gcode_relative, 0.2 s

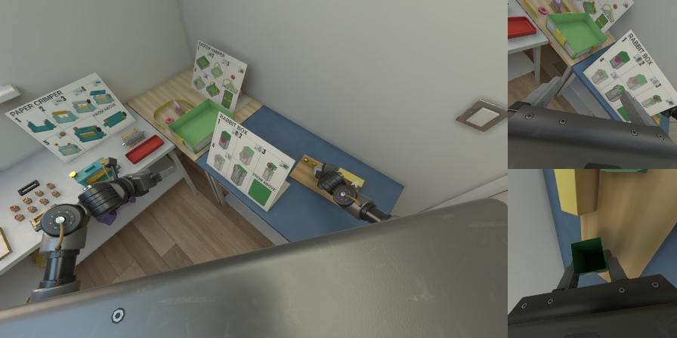R 502 -436 827, 60 -30 -74, -65 35 -67, 44. L 538 251 1024, 68 -46 -56, -31 -88 35, 110. Camera 117 -14 1626, 51 -11 -85, -21 -98 0

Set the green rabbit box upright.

T1 G91 G1 X-2.5 Y-1.9 Z-0.2 A-10.9 B8.2 C15.9 S39.1
